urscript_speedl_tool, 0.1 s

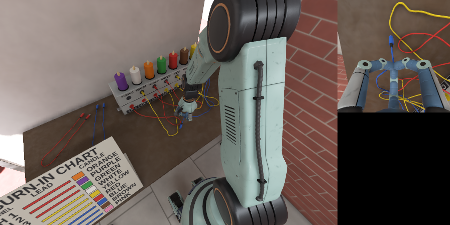R 95 637 440, 0 100 0, -31 0 95, 0, tips 0 -6 133, 8 4 132, -7 4 133. Base. Head -28 54. Camera 710, 0 81 59, 100 0 0

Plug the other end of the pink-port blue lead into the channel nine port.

speedl(in_tool([-0.053, -0.061, -0.030, 0.00, 0.00, -0.18]), a=5)
rq_move(231)
set_thumb([0.000, 0.000, 0.000])
set_index([0.000, 0.000, 0.000])
set_middle([0.000, 0.000, 0.000])
set_base([0.000, 0.000, 0.00])
set_head([0.00, 0.00])
